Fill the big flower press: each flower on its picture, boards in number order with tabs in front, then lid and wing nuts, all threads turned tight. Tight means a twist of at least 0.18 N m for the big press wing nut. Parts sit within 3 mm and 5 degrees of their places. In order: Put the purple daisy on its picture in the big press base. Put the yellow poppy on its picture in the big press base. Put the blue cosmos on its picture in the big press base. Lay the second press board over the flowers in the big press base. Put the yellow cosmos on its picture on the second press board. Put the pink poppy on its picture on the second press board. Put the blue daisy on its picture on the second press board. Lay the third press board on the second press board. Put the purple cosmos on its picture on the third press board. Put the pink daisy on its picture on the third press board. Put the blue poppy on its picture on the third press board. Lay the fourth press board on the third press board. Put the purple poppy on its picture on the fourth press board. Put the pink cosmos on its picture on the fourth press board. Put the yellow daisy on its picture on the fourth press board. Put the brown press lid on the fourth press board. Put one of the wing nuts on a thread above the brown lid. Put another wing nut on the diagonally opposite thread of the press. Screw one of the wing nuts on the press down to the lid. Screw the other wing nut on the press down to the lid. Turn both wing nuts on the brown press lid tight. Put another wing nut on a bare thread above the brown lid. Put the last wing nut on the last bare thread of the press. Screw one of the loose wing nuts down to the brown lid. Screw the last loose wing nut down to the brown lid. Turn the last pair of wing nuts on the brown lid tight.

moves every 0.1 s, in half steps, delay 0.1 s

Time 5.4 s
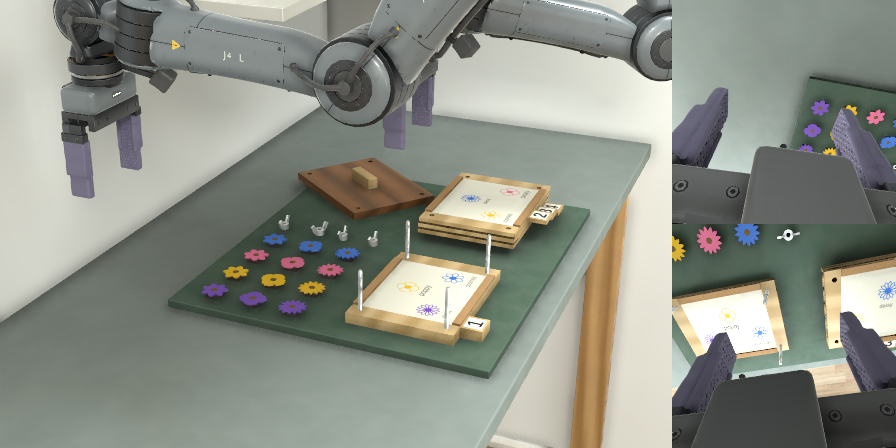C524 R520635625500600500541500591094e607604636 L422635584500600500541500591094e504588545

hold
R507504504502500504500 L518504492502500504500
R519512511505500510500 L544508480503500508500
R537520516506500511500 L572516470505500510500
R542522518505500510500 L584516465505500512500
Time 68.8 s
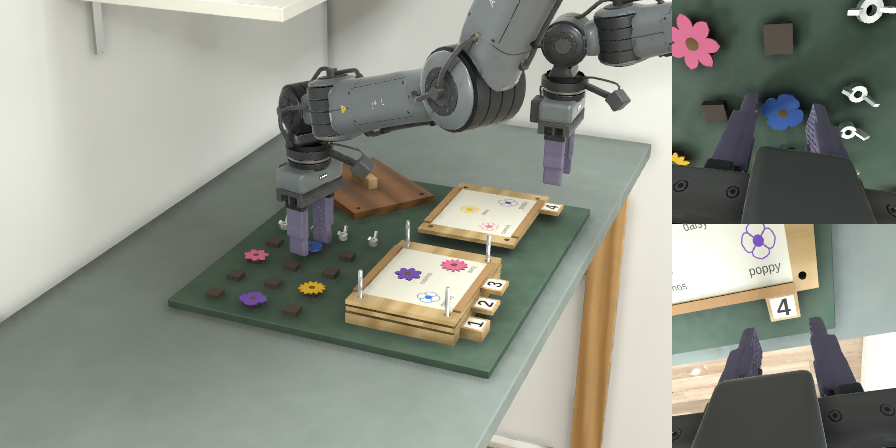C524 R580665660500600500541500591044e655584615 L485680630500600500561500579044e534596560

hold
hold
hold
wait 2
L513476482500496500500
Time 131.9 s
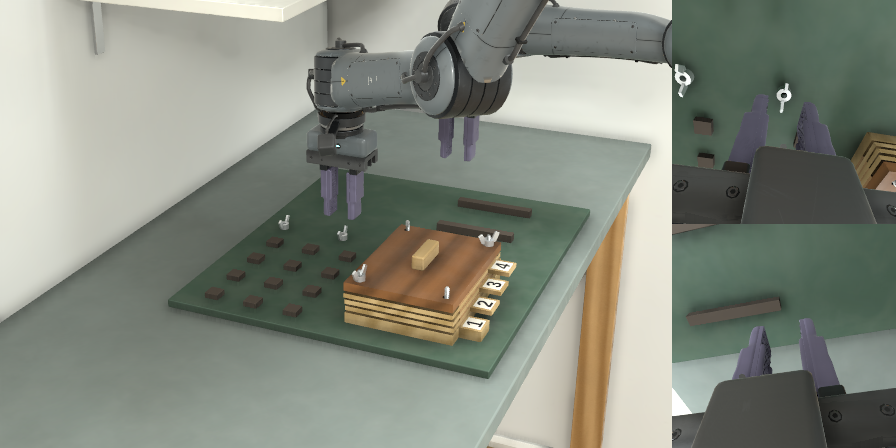C524 R543661673500600499409500541029e622602631 L497672641500600500591500459028e531594563

hold
hold
L500520500
L500538500
L500540500
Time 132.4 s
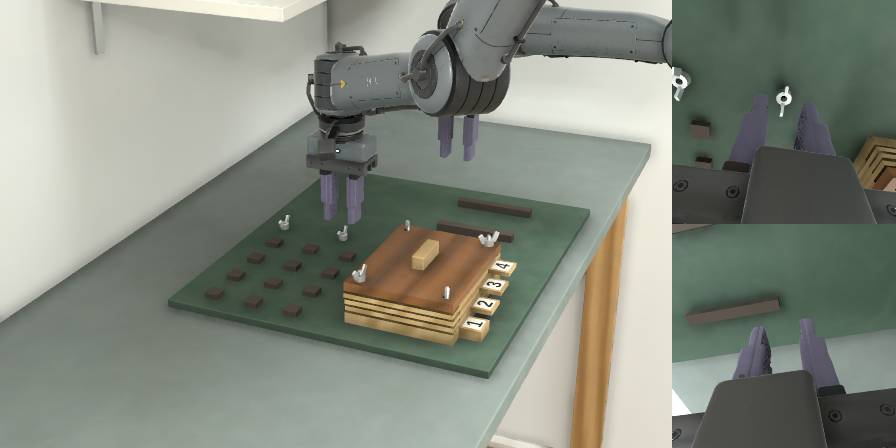C524 R543661674500600500409500541029e622602632 L497675641500600499591500459028e530593563

L500532500
L500520500
L500510500
hold
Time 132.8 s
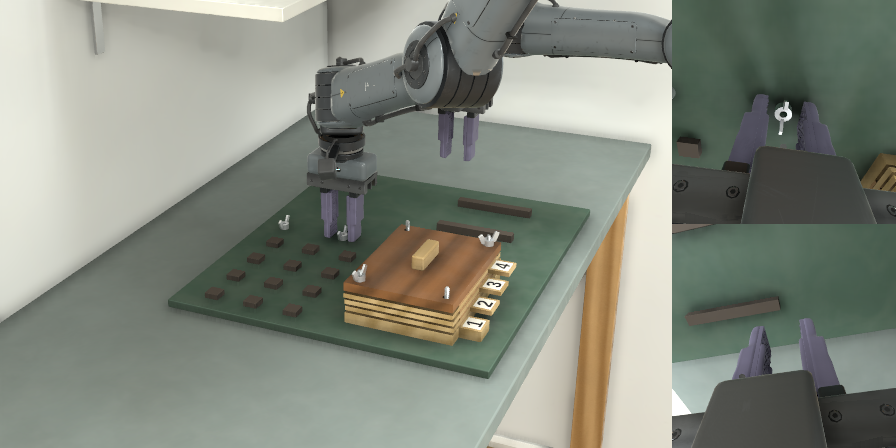C524 R543661674500600500409500541029e622602632 L497681641500600500591500459028e529592566

hold
L500500500500500500480
hold
hold
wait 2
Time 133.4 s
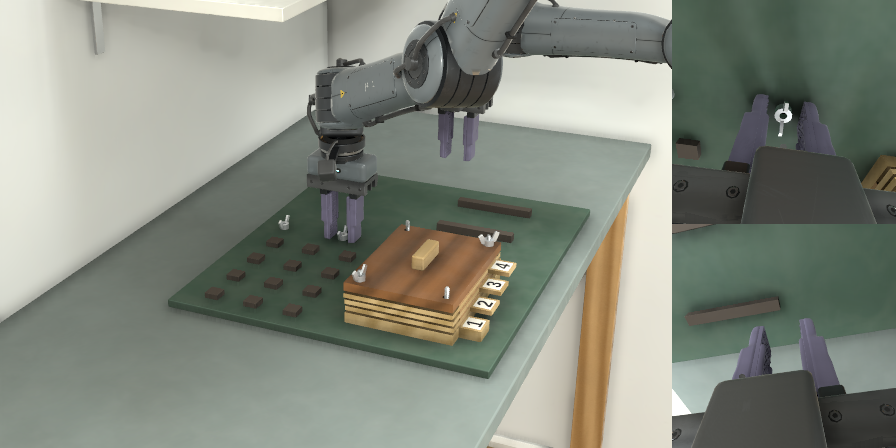C524 R543661674500600500409500541029e622602632 L497681641500600500591500459019e529592566

hold
hold
hold
hold
L500500500500500500504
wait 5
L506472490
R494500498 L514446472
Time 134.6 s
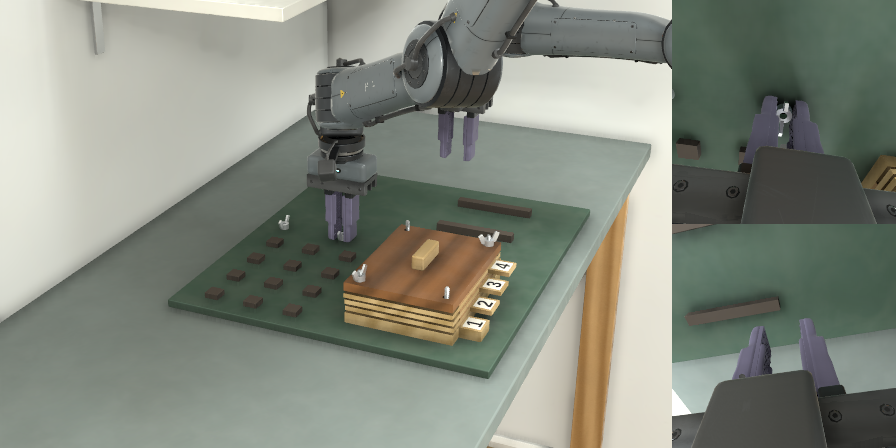C524 R543661674500600500409500541029e622602632 L497681641500600499591500459014e529591566

R466506487 L524446444500492500500
R435510478 L533454422500484500500
R414514474503498500500 L536460412500480500500
R403516469502496501500 L538462411498480499500
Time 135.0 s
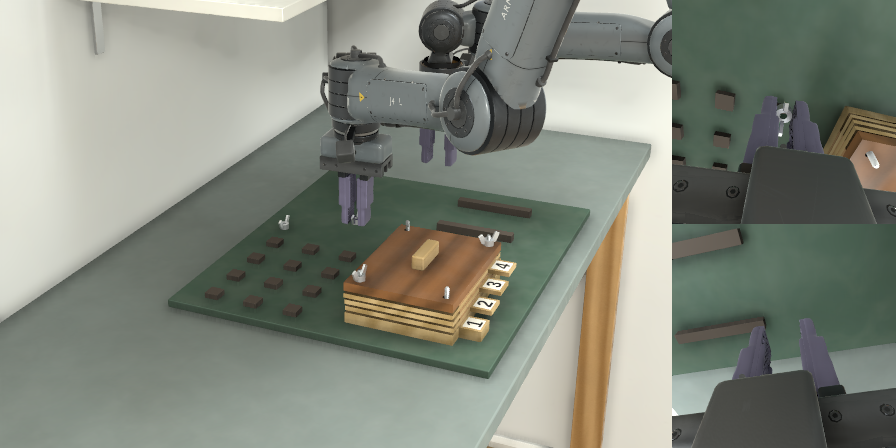C524 R530663669500600500409500541029e614604639 L504668625500600501595501468014e543602547

R398514468500494500500 L539466409498480499500
R398514465500494500500 L539472409498480499500
R400514466499494502500 L540476408498480499500
R400514466499496502500 L542478409499478502500
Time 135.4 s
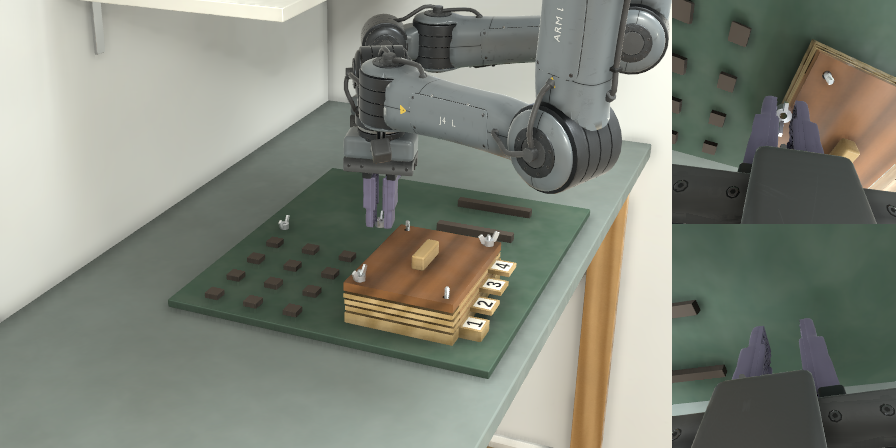C524 R510666663501600501407500537029e601604645 L511661608500600501598500481014e557604536

R397514466500496500500 L540480408499478502500
R398516468500494500500 L539482406498480499500
R404514470 L542484409498480499500
R413512472499496502500 L542486409500480500500
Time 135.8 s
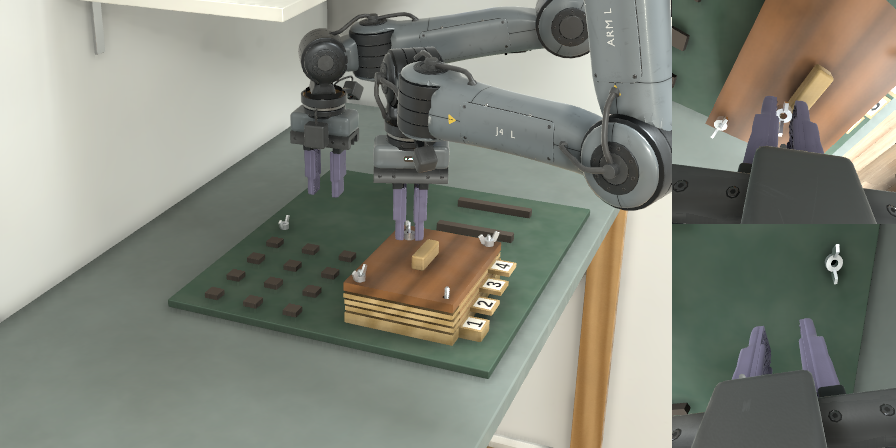C524 R485670655501600500406501533029e573597649 L521656585500600500600500499014e577601516

R435510478 L538486414500482500500
R459506486 L533488425500484500500
R480504493502500501500 L526492446
R487502494 L516494466498498499500
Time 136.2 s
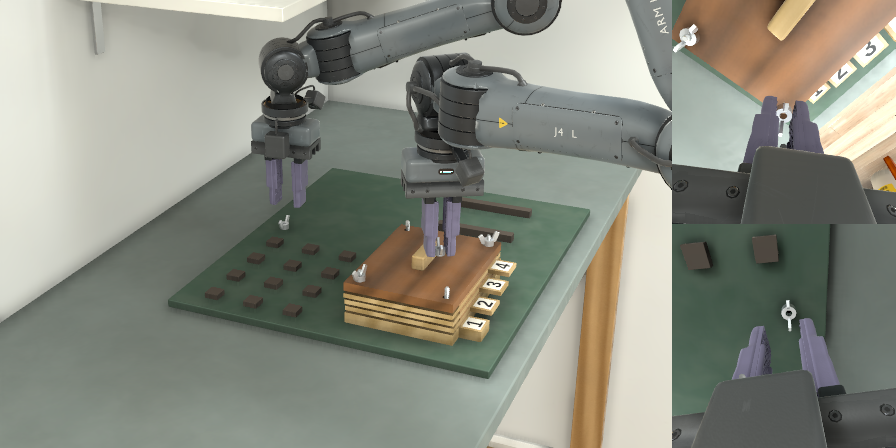C524 R475672651500600500405500532029e561590649 L529654569500600501600500510014e590593505

R493502499 L509498481
L505498491500500500500
L502500494
hold
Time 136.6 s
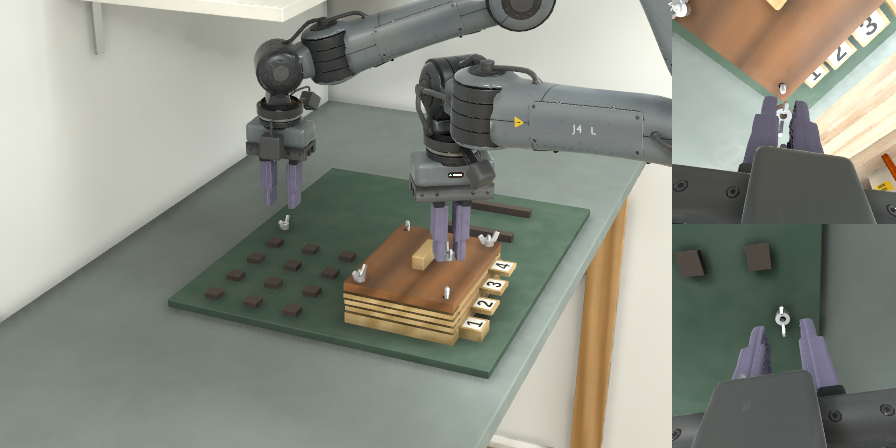C524 R474672651500600500405500532029e560589649 L530653566500600500599500510014e592592504

hold
hold
R500520500500506500500
R502538501500514500500
R500538500500514500500
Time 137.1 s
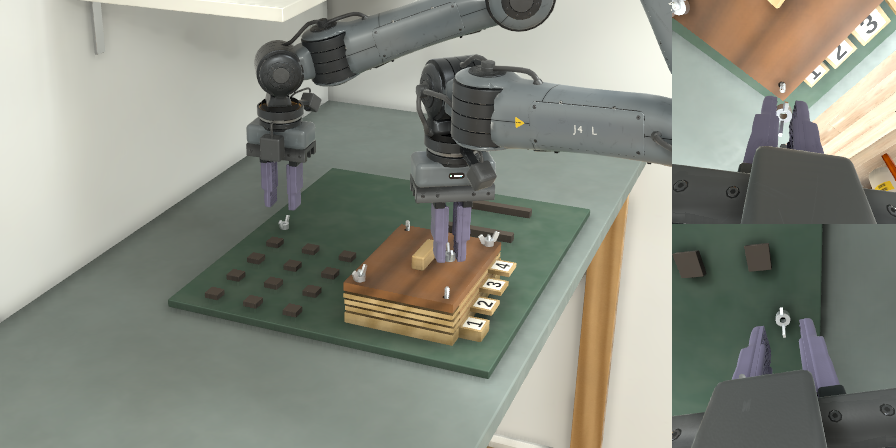C524 R474674651500600500406500534029e559589649 L530653566500600500600500510014e592592503

R500532500500508500500
R498520499500504500500
R500510500
R500504500
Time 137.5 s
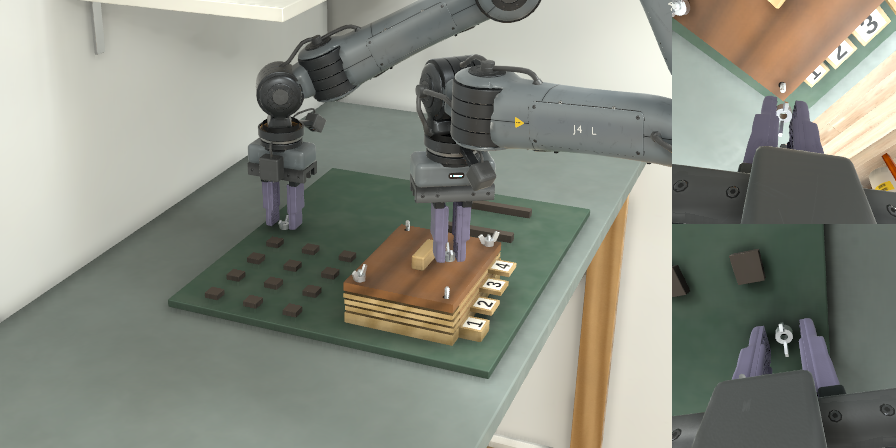C524 R474681651500600500409500540029e555586648 L530653566500600500600500510014e592592503

hold
hold
R500500500500500500481
hold
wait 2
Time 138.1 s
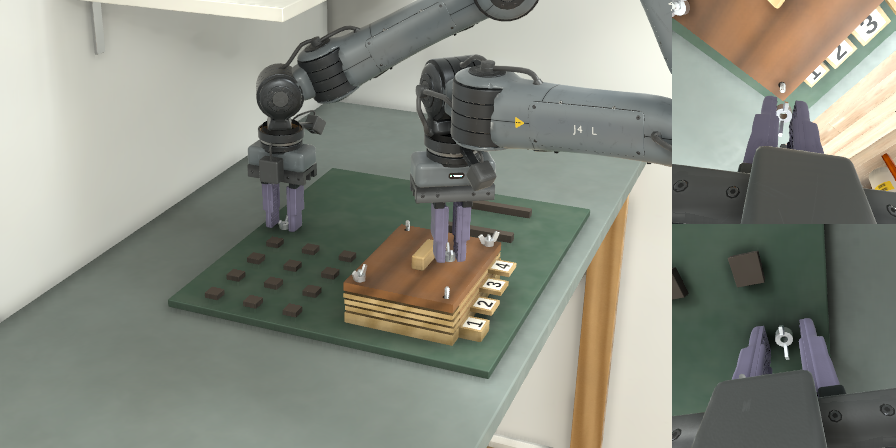C524 R474681651500600500409500541029e554585648 L530653566500600500600500510014e592592503

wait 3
R500500500500500500495
hold
hold
R511474491
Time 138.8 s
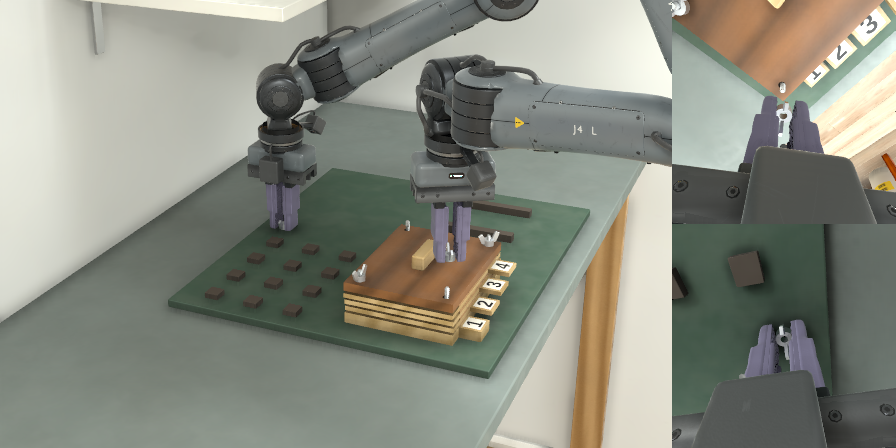C524 R474681651500600500409500541014e554585648 L530653566500600500600500510014e592592503

R525448480
R550448464
R566456451
R575464444
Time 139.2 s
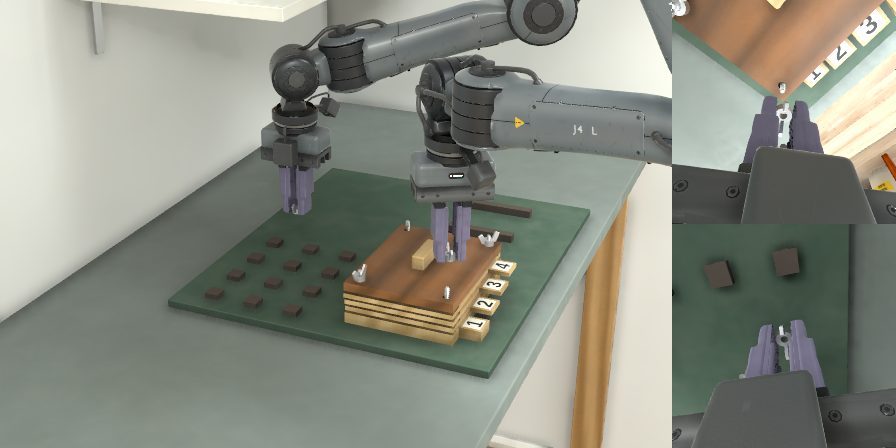C524 R483670644500600500409500541014e572596645 L530653566500600500600500510014e592592503

R577466442
R577466442
R577466442
R578466443
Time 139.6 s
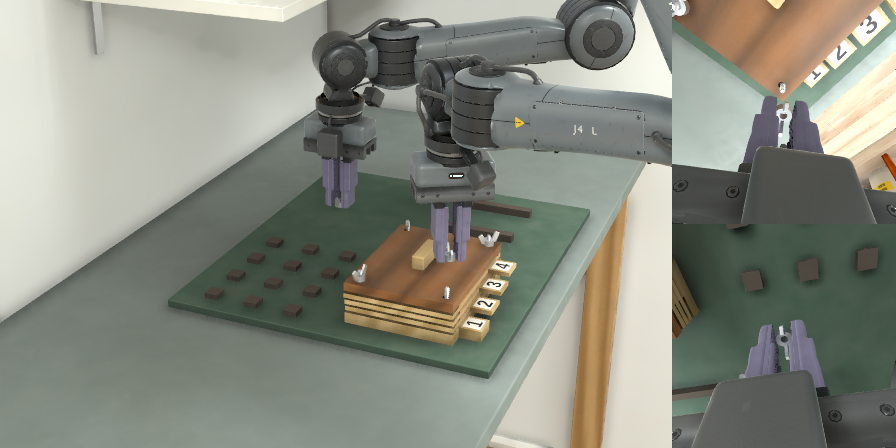C524 R500663631500600500409499541014e590602641 L530653566500600500600500510014e592592503

R575466444
R569468448
R561470455
R544478467e532502509
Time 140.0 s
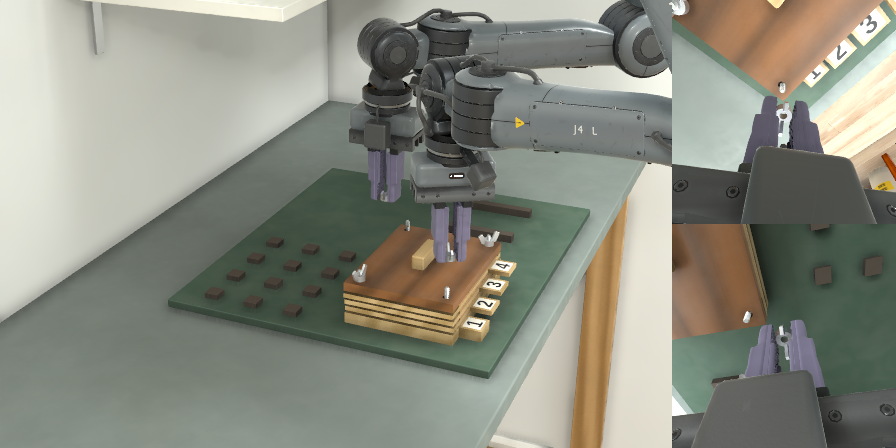C524 R515655620500600500409500541014e604604641 L530653566500600500600500510014e592592503

R527488478
R513492488
R508496494
R504498498500502500500
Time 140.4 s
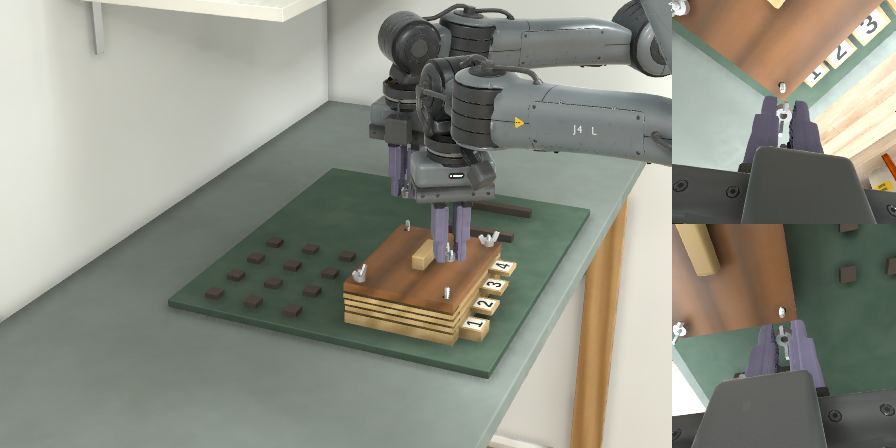C524 R520653617500600500409500541014e606604642 L530653566500600500600500510014e592592503

hold
R500500500
hold
R500504500 L500502500
R500518500 L500518500
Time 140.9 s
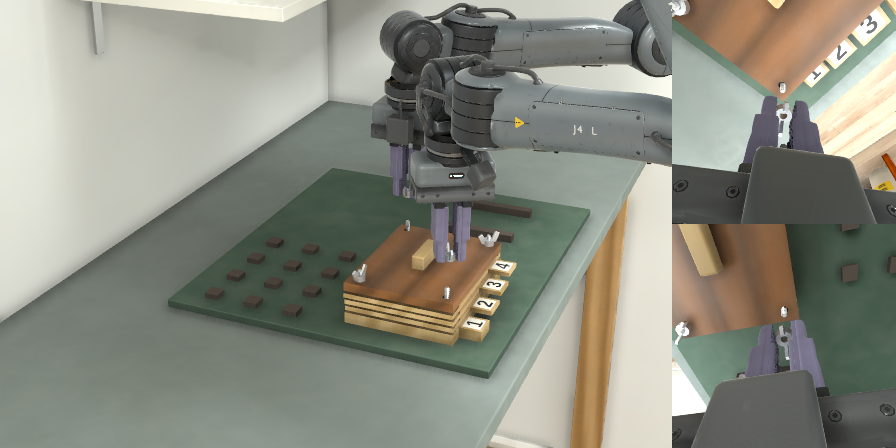C524 R520653617500600500409500541014e607604642 L530653566500600500600500510014e592592503

R502532501 L497534500
R500536500 L497536500
R499532502 L500530500
R499522502 L500522500
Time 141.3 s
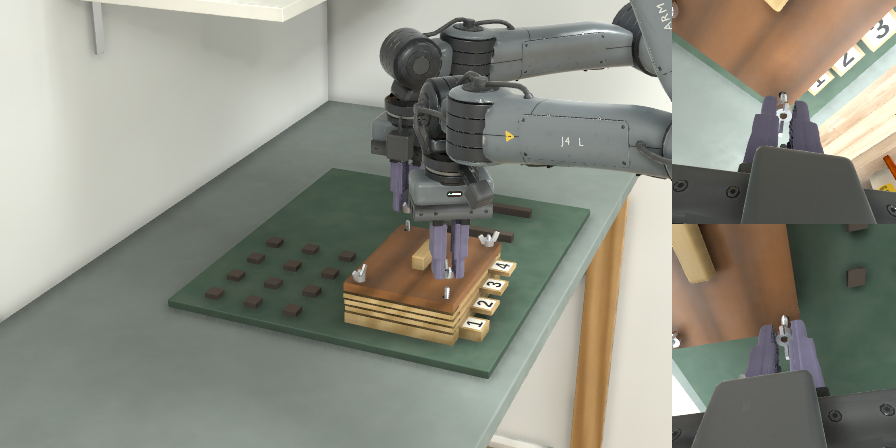C524 R520661617500600500409500541014e607604642 L530661566500600500599500510014e586593499

R500512500 L500512500
hold
L500500500
R500500500
hold
L500502500
R500504500 L500504500
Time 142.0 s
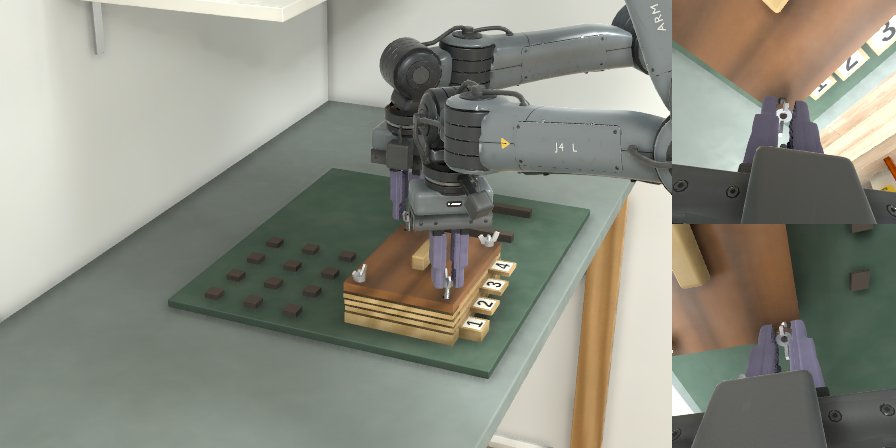C524 R520662617500600500409500541014e607604642 L530662566500600500600500510014e585593498

R500508500 L500508500
R500510500 L500510500
R500510500 L500510500
R500510500 L500510500
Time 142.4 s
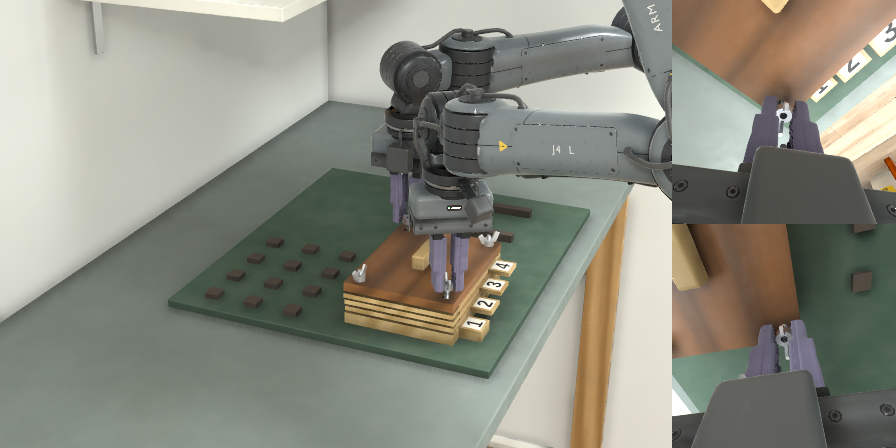C524 R520664617500600500409500541014e607604643 L530664566500600500600500510014e583593497

R500510500 L500510500
hold
R500500500 L500500500
hold
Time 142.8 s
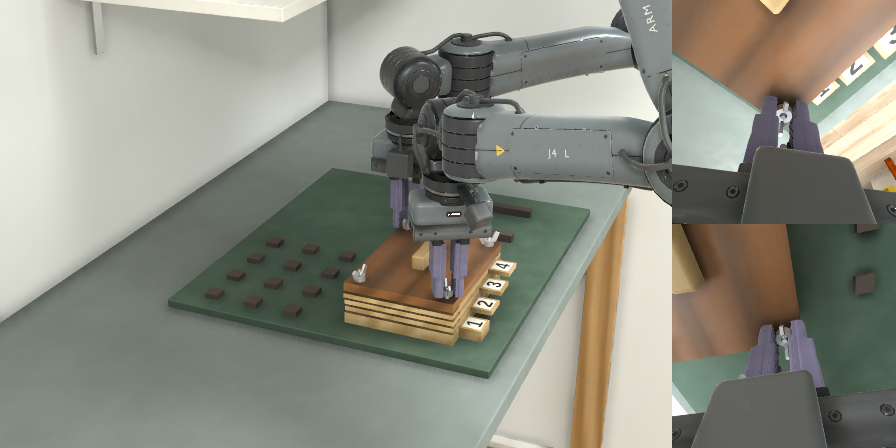C524 R520666617500600500409500541014e607604643 L530666566500600500600500510014e582593497

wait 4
R500500500500508500500 L500500500500508500500
R498500499500548500500 L500500500500548500500
R498500499499592502500 L500500500500592500500
R498502499499612502500 L500500500500612500500
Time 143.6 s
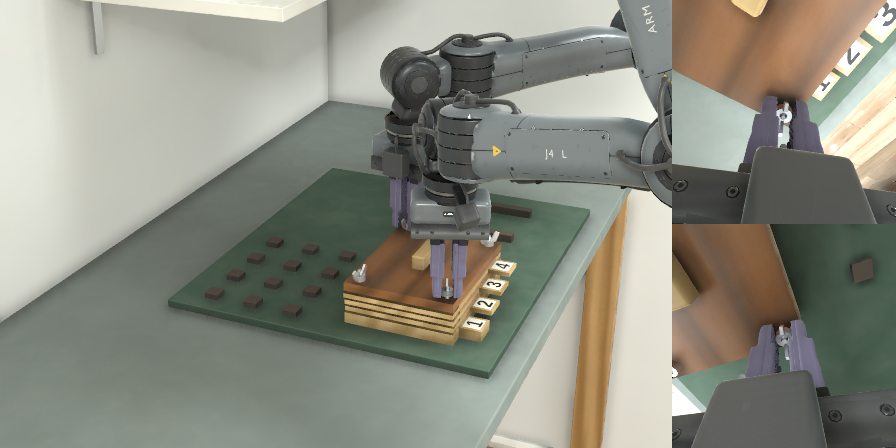C524 R520666617500600500430500571014e607604643 L530666566500600500596500474014e581594497

R498502499500608500518 L500500500500608500518
R498502499500566500500 L499500502500566500500
R500502500499522502500 L499500502500522500500
hold
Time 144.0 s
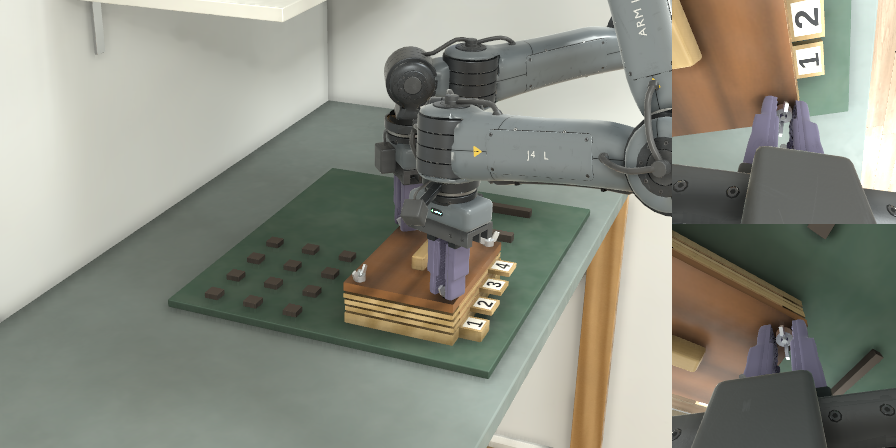C524 R520666617500600500474500597031e606604642 L530666566500600500570500429014e578595499

R499500502500500500500
L500500500
hold
R501500498
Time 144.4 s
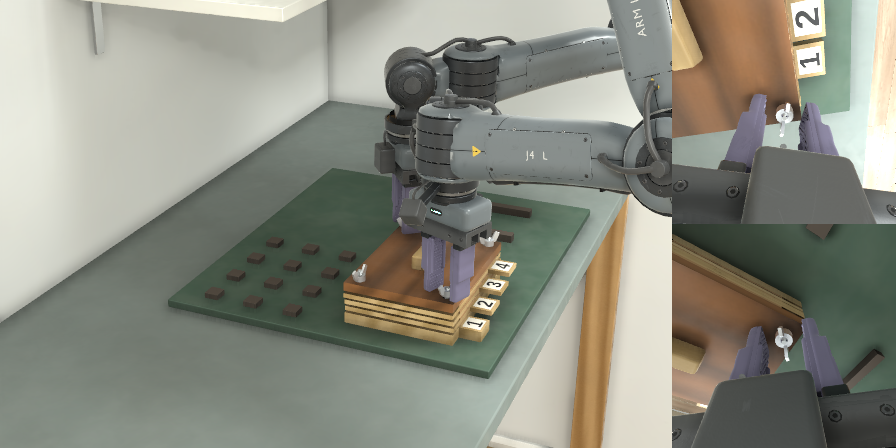C524 R520666617500600500474500597032e606604642 L530666566500600500570500429032e578595499

hold
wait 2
R499498502 L506492500
R499500502 L514484502
R500512500 L529488512500496500500
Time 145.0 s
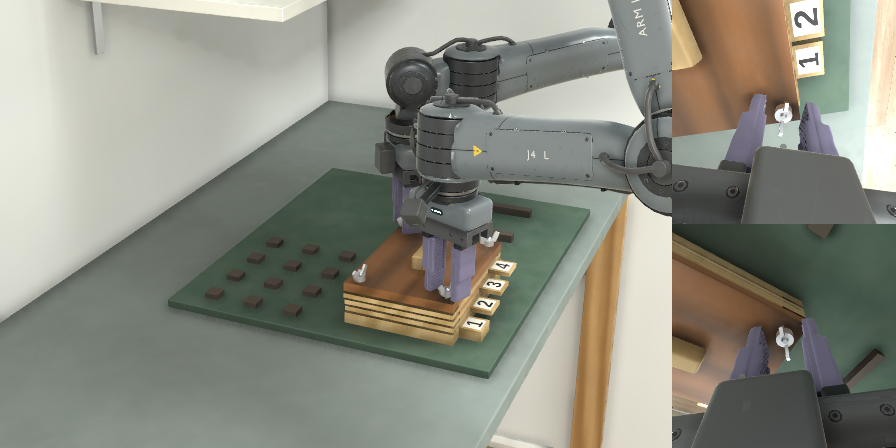C524 R520666617500600500474500597032e606604642 L531665566500600500571500429032e581595500

R501522498 L538496517500494500500
R498516499 L534500503500492500500
L526500485500490500500
L516500472500492500500
